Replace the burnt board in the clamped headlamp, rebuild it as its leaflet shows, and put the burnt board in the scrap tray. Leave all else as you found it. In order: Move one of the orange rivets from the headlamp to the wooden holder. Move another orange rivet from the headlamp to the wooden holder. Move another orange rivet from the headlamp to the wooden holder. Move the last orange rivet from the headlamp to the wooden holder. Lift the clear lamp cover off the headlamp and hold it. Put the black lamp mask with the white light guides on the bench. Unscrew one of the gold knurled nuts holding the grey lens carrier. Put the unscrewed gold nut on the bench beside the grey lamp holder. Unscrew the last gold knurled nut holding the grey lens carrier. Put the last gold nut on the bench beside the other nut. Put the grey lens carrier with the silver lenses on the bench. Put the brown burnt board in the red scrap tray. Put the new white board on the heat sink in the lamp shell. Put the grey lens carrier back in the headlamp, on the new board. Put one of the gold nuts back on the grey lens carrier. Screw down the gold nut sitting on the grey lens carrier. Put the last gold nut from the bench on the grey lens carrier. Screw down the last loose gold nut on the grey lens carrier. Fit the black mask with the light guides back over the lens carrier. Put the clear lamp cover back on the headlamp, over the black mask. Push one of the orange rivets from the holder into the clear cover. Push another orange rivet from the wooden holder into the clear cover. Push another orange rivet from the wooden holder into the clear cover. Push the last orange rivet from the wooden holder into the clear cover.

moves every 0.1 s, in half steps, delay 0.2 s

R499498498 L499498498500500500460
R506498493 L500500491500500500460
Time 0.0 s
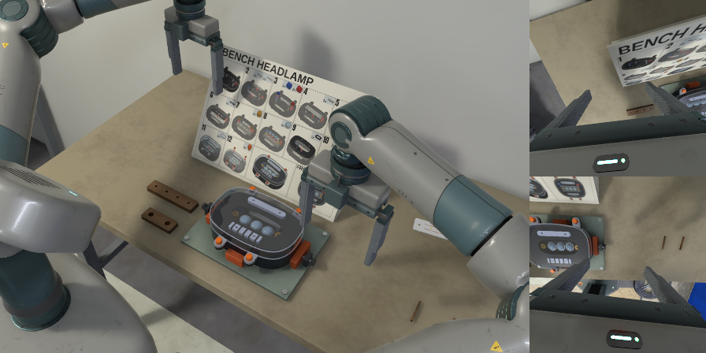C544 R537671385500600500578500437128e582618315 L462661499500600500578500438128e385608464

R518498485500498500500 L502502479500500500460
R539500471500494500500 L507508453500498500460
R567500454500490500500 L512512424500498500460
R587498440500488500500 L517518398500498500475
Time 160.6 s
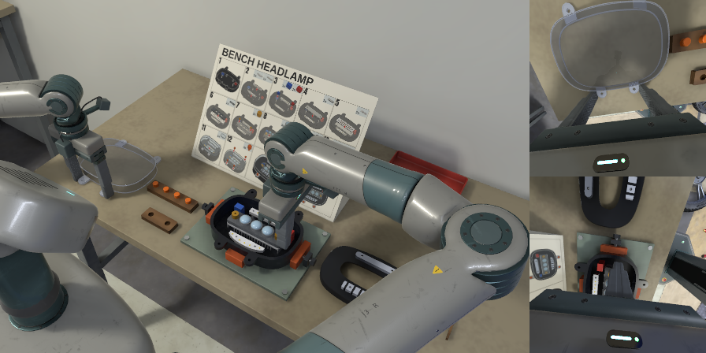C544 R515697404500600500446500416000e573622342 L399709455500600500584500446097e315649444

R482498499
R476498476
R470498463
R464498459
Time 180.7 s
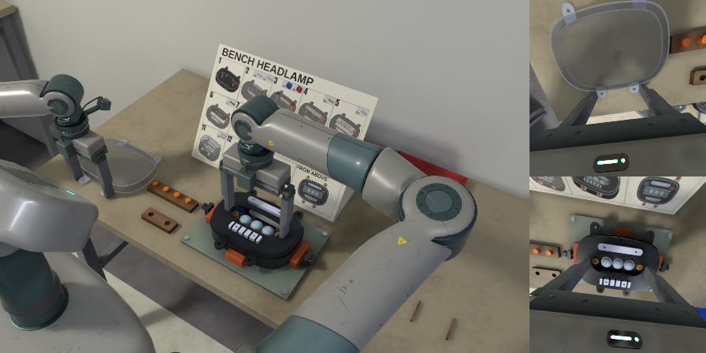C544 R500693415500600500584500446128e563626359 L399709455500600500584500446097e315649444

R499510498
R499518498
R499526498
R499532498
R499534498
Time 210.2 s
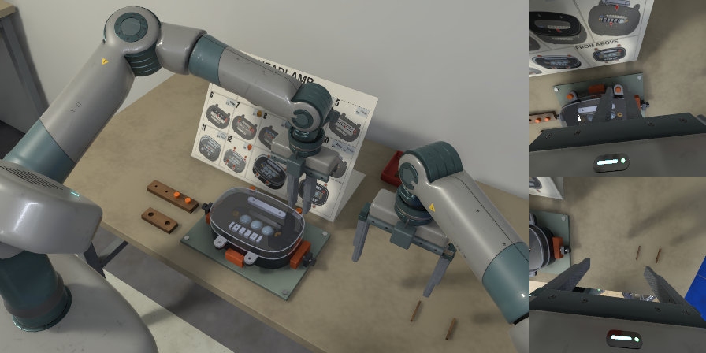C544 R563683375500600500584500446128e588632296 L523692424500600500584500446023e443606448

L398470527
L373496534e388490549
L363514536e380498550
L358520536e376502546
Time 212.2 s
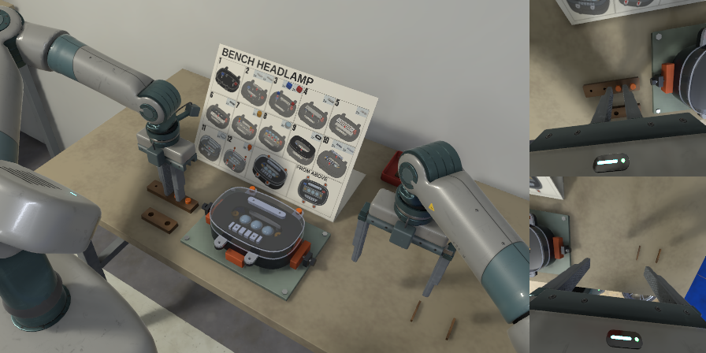C544 R563683376500600500584500446128e588632296 L451705444500600500584500446023e371615466

hold
hold
hold
hold
L501500497
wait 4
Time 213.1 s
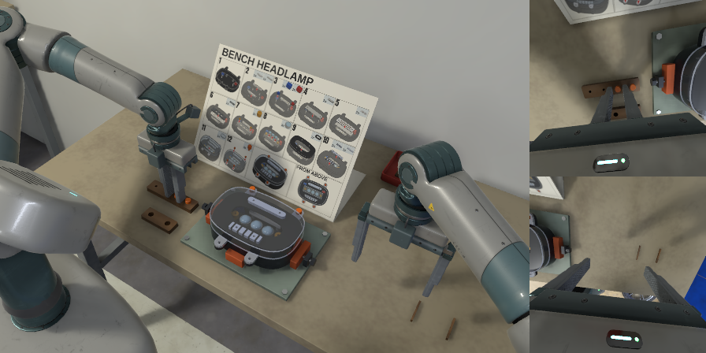C544 R563683376500600500584500446128e588632296 L451705444500600500584500446023e372616466

L497498499500500500477
hold
hold
hold
hold
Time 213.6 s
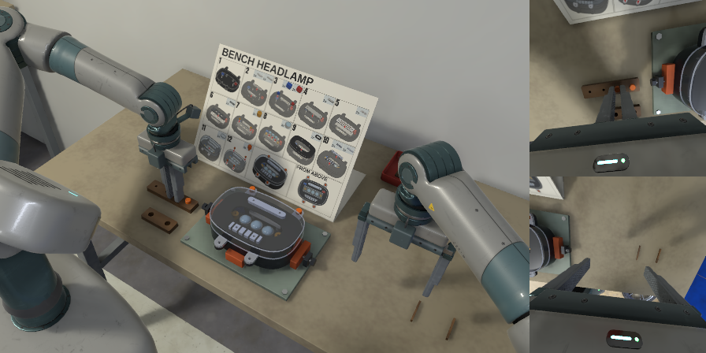C544 R563683375500600500584500446128e588632296 L451705444500600500584500446012e372616466

hold
L499486498
L499470498
L502444495e499468487
L509424487
L529420463
L552428436
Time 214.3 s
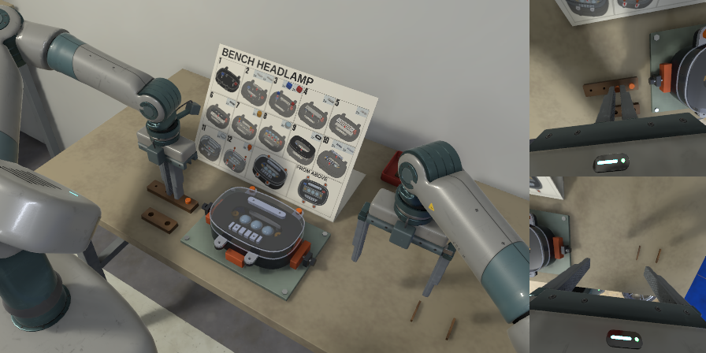C544 R563683376500600500584500446128e588632296 L451702443500600500584500446012e371614465

L572440417e598436479
L582450405e614436474
L584454400e617440468
L583456398e616444465
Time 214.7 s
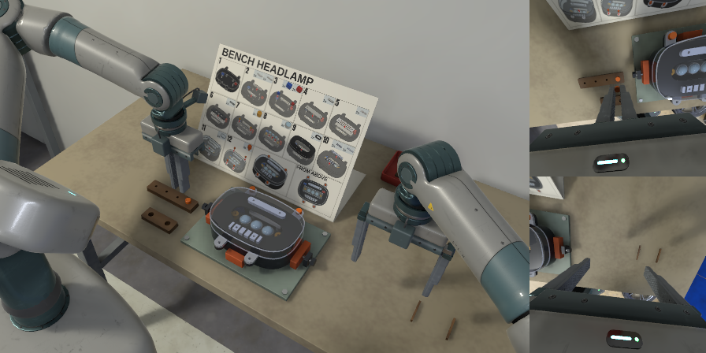C544 R563683376500600500584500446128e588632296 L458690436500600501584500446012e380604462

L581456399e613448459
L581456399e613452453
L583456398e610458447
L584458400e608462442
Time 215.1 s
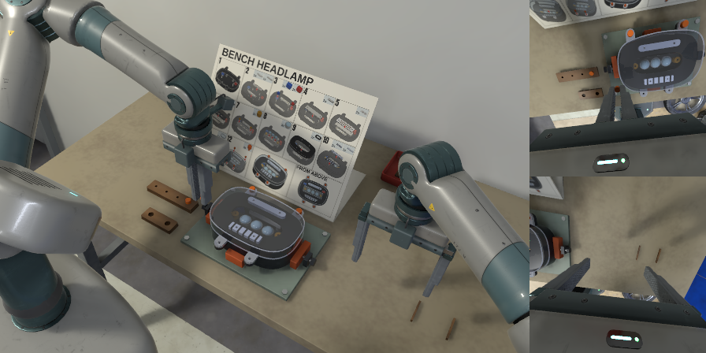C544 R563683375500600500584500446128e588632296 L472682420500600501584501446012e399594456

L584458400e606466438
L579466402e601472438
L563502421e589490455
L545544444e576512474
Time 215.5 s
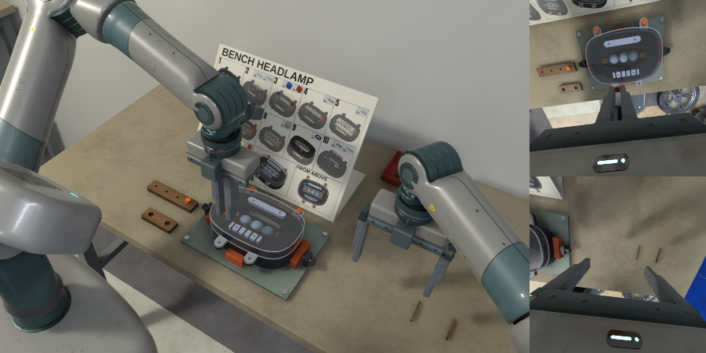C544 R563683375500600500584500446128e588632296 L487675403500600501584501446012e417586447

L523580469e561530494
L508592488e547538507
L500578496e534534511
L495558498e524526509
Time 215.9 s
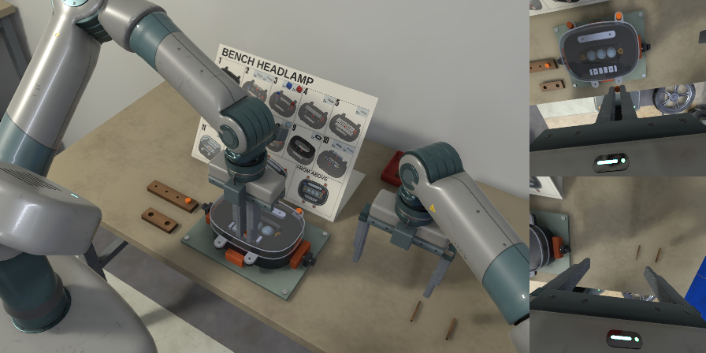C544 R563683375500600500584500446128e588632296 L496680392500600501584501446012e431586440

L497532497
hold
hold
hold
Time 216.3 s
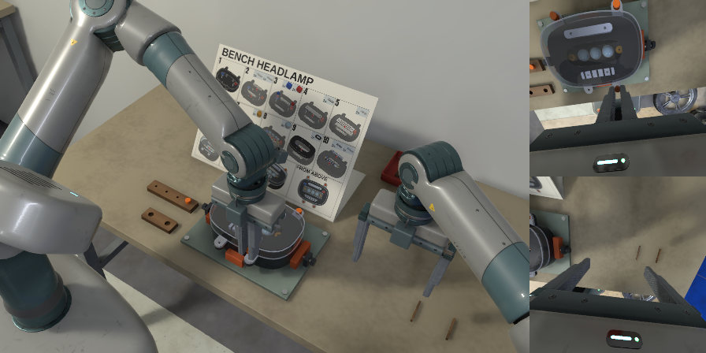C544 R563683375500600500584500446128e588632296 L496691392500600500584500446012e435590441

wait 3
L496498502
hold
L496498502
hold
hold
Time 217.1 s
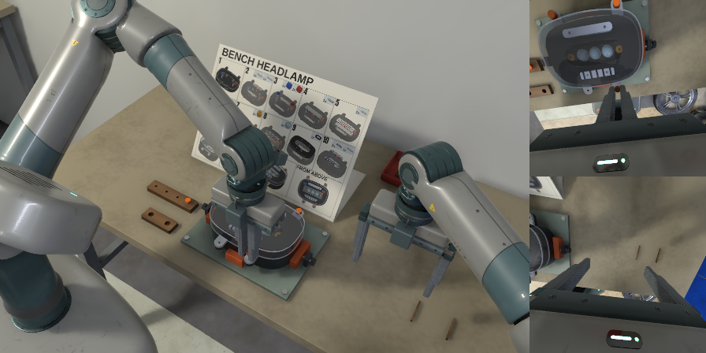C544 R563683375500600500584500446128e588632296 L496691392500600500584500446012e436590441

L497500499
L497504499
L496510500
L496514500
L497514499
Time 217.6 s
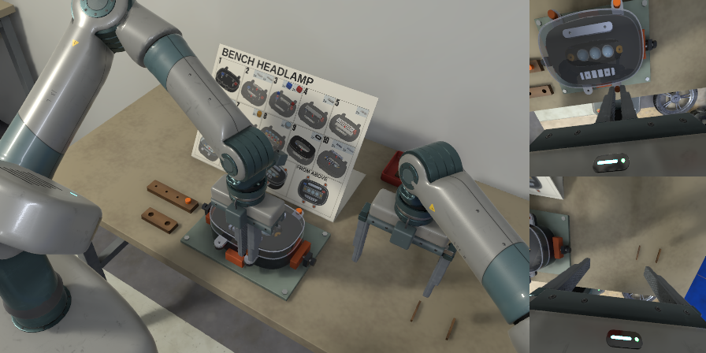C544 R563683375500600500584500446128e588632296 L496692392500600500584500446012e436590442

L497512499
hold
hold
hold
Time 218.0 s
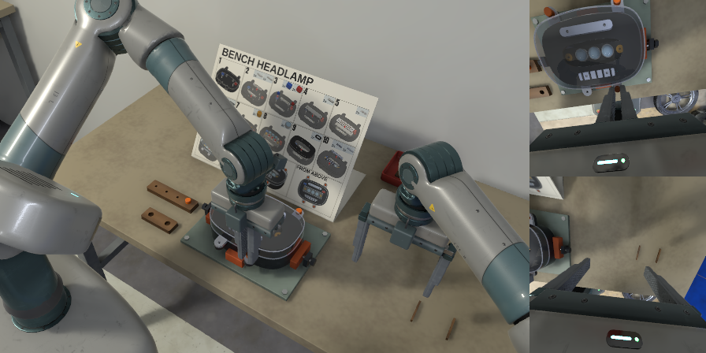C544 R563683375500600500584500446128e588632296 L496694392500600500584500446012e436592442

hold
hold
L497500499
L497500499
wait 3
L497504499
L497510499
L497516499
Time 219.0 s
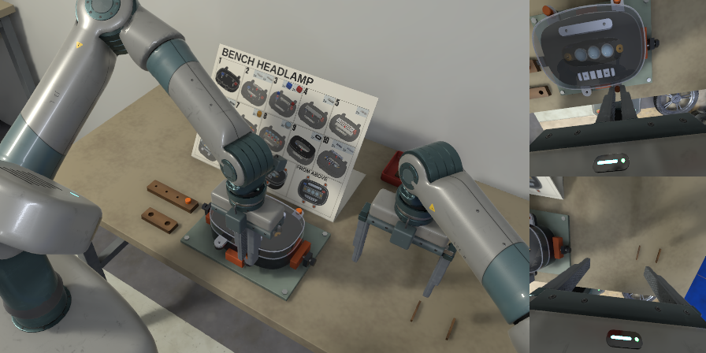C544 R563683375500600500584500446128e588632296 L496695392500600500584500446012e437592442

L497518499
L496520500498500501500
L498518501
L498510501
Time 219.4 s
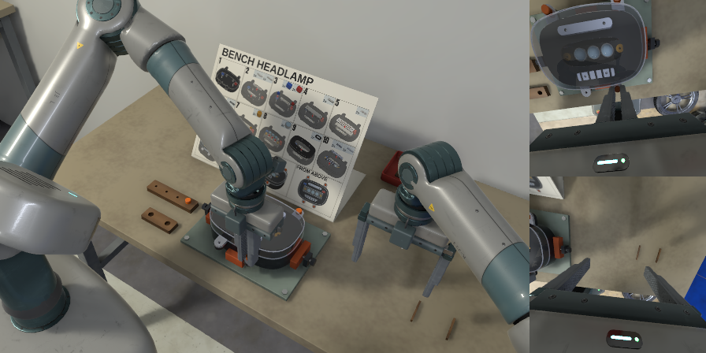C544 R563683375500600500584500446128e588632296 L496696392501600501584500446012e437592442

L498504501
L498498501
L498494501
hold
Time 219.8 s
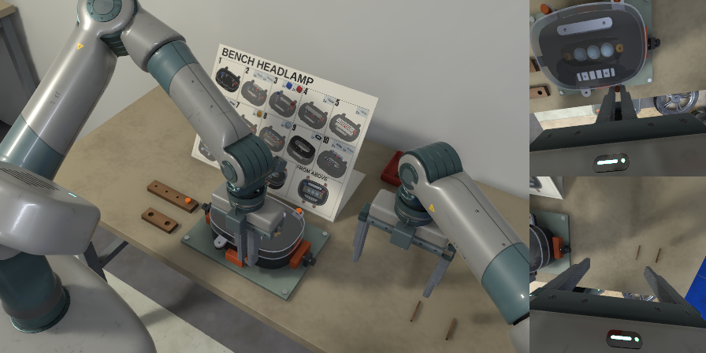C544 R563683375500600500584500446128e588632296 L496696392500600500584500446012e437593442

hold
hold
L497494499502500499511
hold
hold
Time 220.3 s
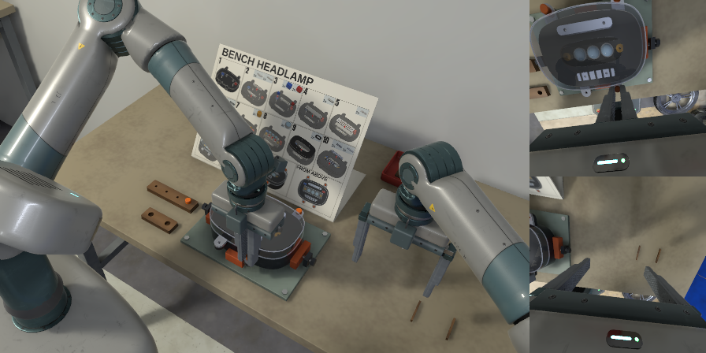C544 R563683375500600500584500446128e588632296 L496696392500600500584500446012e437593443

hold
hold
hold
L498490501
L498478501
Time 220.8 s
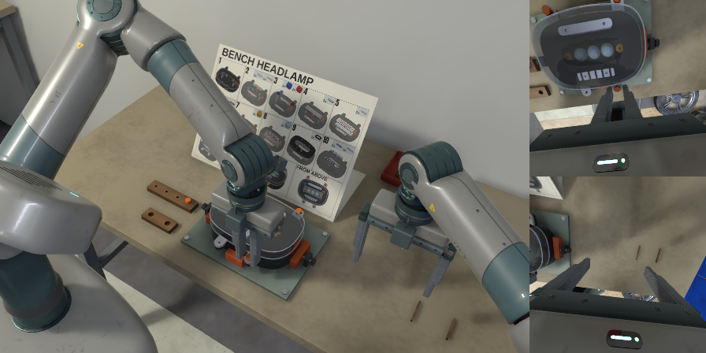C544 R563683375500600500584500446128e588632296 L496695392500600500584500446023e437592442

L496454502e479482498
L495426502e467470495
L481420520e448472506
L459438550e425486528
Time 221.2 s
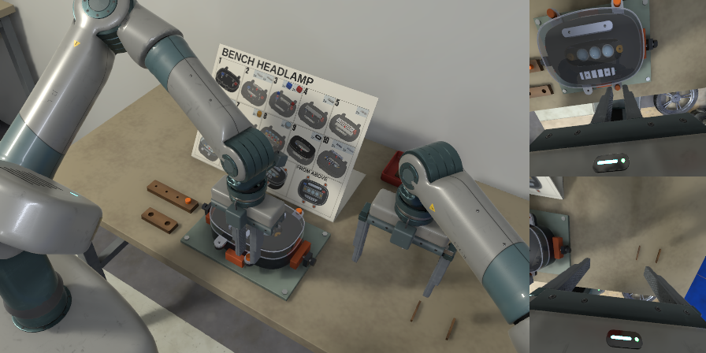C544 R563683375500600500584500446128e588632296 L496691392500600500584500446023e436591442

L435472578e404506550
L419500601e390524563
L411518609e383536567
L408524610e381542563
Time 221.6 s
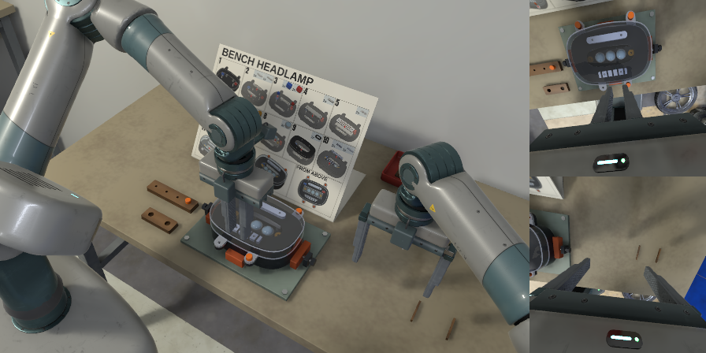C544 R563683375500600500584501446128e588632296 L491682398500600500584500446023e425588445

L408528610e379546558
L409528610e376550552
L409528610e379554542
L412528606e382554534
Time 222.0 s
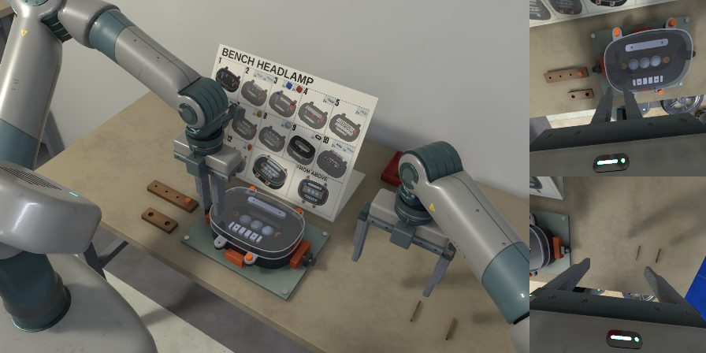C544 R563683375500600500584501446128e588632296 L475686419500600500584499446023e404594455

L425536591
L442546566
L464556541
L482564519
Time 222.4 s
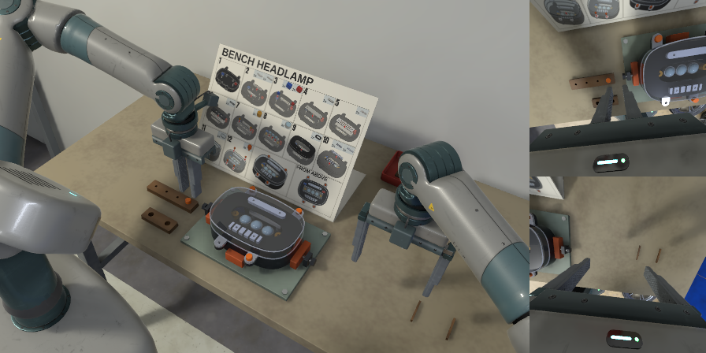C544 R563683375500600500584500446128e588632296 L463690434500600500584499446023e384603462

L493562508
L498556501
L497540499
L499522498
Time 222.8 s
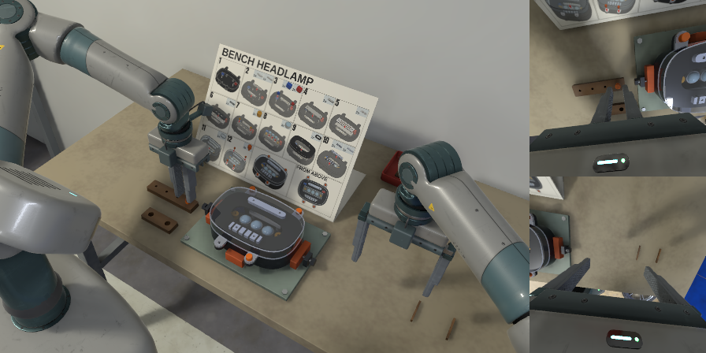C544 R563683375500600500584500446128e588632296 L458700439500600500584500446023e380610465

hold
hold
hold
hold
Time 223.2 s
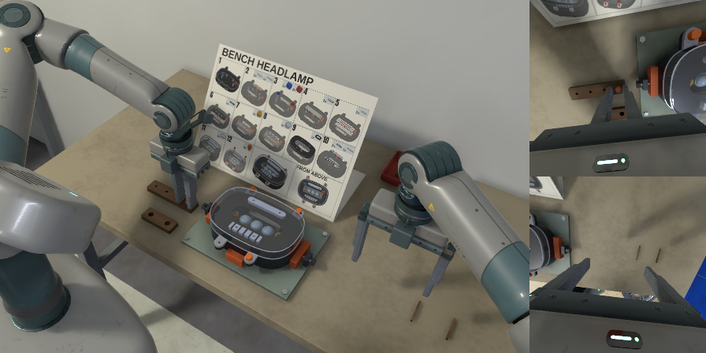C544 R563683376500600500584500446128e588632296 L458706439500600500584500446023e382612466

hold
hold
L499498498
hold
hold
L499498498500500500477
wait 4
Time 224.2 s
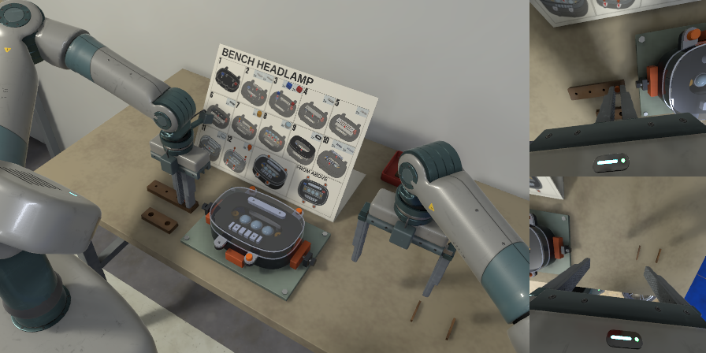C544 R563683375500600500584500446128e588632296 L458705439500600500584500446012e382612466

hold
L497486499e498490496
L499472498e497482493
L503446492e494468487
L509426481
L524416456
L538418430
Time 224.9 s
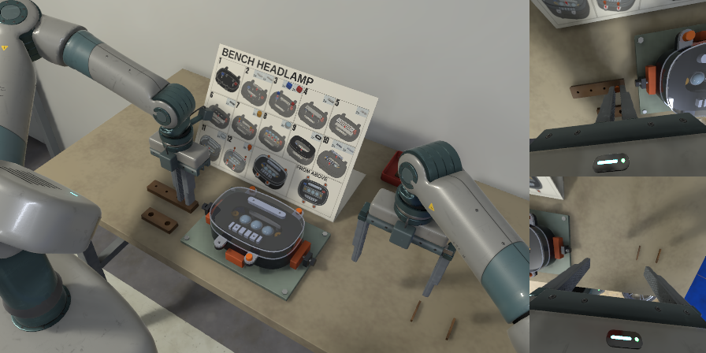C544 R563683376500600500584500446128e588632296 L458703439500600500584500446012e381610465

L550424411
L555428400e581434461
L556430397e583434455
L556432397e583436451
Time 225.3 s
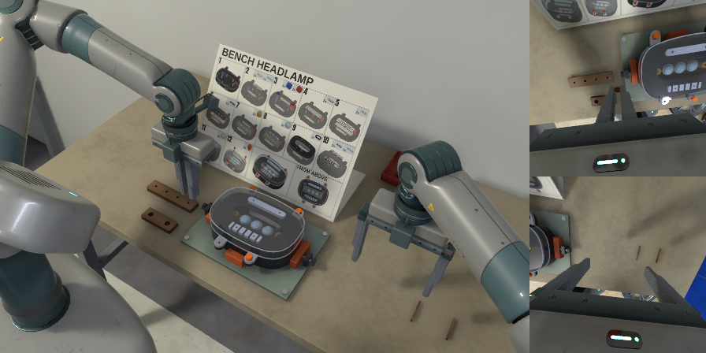C544 R563683376500600500584500446128e588632296 L464689430500600501584501446012e388600461

L556434397e582440449
L555444398497500499500e580450450
L544488418e574472464
L529536443
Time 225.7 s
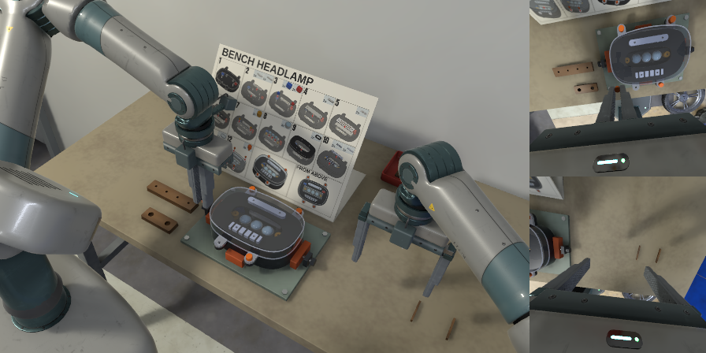C544 R563683375500600500584500446128e588632296 L474677413500600501584501446012e402589452

L513576472
L503590488
L498578496
L497558497
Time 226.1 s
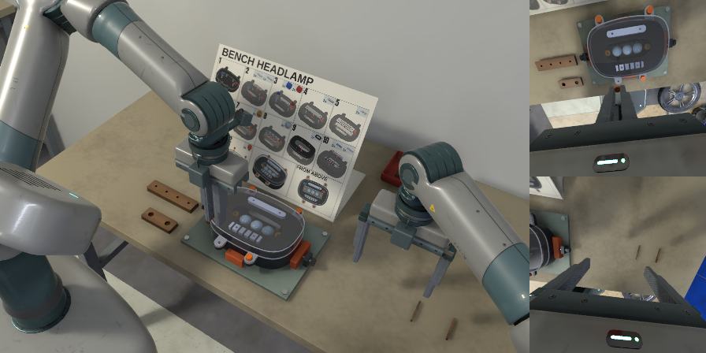C544 R563683375500600500584500446128e588632296 L480680402499600500584501446012e413586448

L497532499
hold
hold
hold
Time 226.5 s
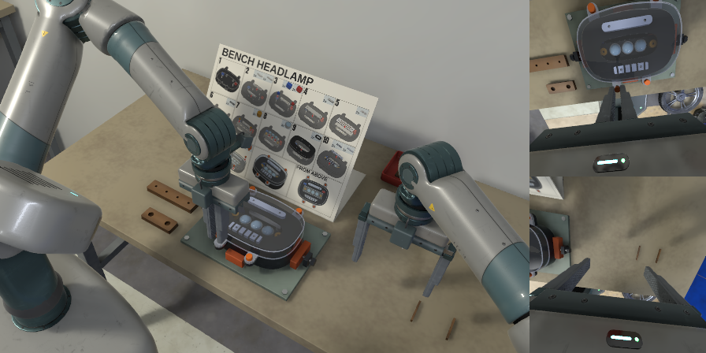C544 R563683375500600500584500446128e588632296 L480691402500600500585500447012e418591450

hold
L497500499
L496504500
L496510500
L496516500
L497516499
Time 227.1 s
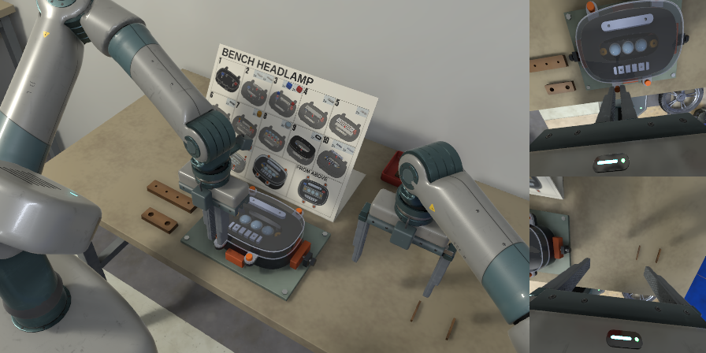C544 R563683375500600500584500446128e588632296 L480692402500600500584500446012e418591450

L497512499
L497508499
hold
hold
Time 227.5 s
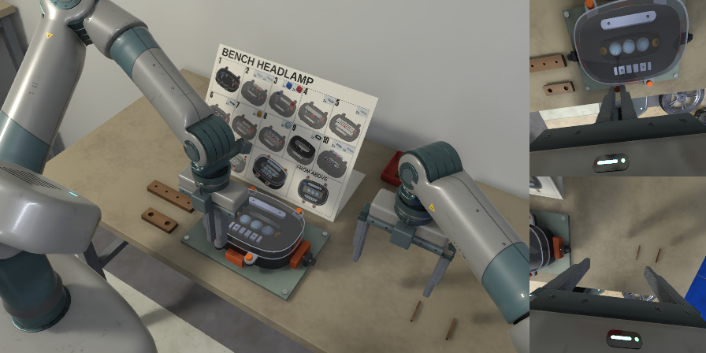C544 R563683375500600500584500446128e588632296 L480694402500600500584500446012e419592451

L497506499
L497512499
L499518498
L499518498e509506500
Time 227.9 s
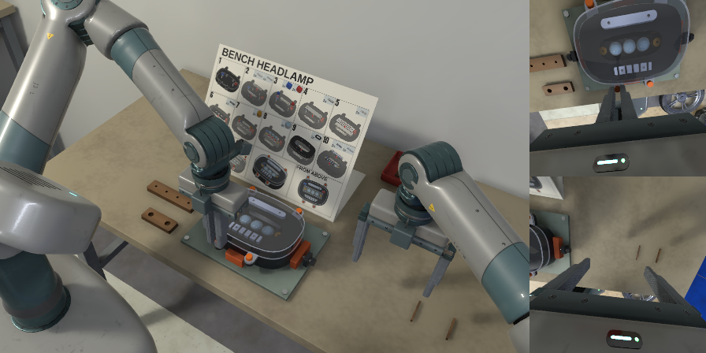C544 R563683375500600500584500446128e588632296 L480695402500600500585500447012e419592451

L497518499e509506500
hold
L497508499
L497502499
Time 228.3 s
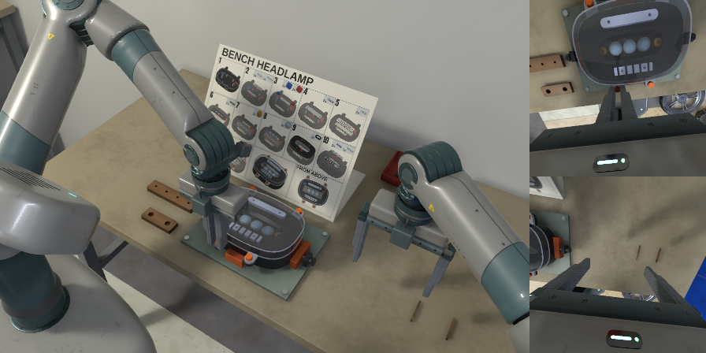C544 R563683375500600500584500446128e589632296 L480696402500600500585500447012e420592450

L497496499
L497492499
hold
hold
